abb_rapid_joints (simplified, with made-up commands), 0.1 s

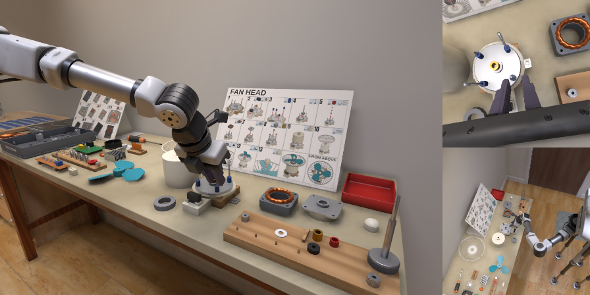R joints -57 99 106 123 122 62 -78, 751 -15 881, 50 0 -86, 0 -100 0, 21. Torso joints 658. Base. Camera 314 -320 1140, 79 52 -32, 54 -84 -3
MoveAbsJ [-57.0,99.1,105.5,123.3,121.8,62.1,-77.8], v10, fine, tool0;
g_MoveTo 20.7;
Set_torso [657.8];
Set_base [0.0,0.0,0.0];

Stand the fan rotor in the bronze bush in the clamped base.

MoveAbsJ [-52.9,99.1,104.0,126.3,122.0,66.9,-83.5], v300, fine, tool0;
Set_base [0.1,-0.1,0.0];
